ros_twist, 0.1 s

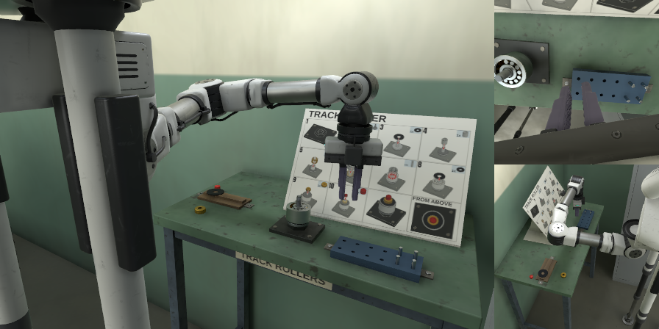R 604 -277 119, 0 0 -100, 31 -95 0, 16. Base. Camera -85 -439 387, 82 50 -29, 52 -85 0

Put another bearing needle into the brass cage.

twist: {linear: {x: -0.043, y: -0.230, z: -0.029}, angular: {x: -0.04, y: 0.03, z: 0.52}}
gripper: {position: 0.016}
cmd_vel: {linear: {x: 0.000, y: 0.000}, angular: {z: 0.00}}
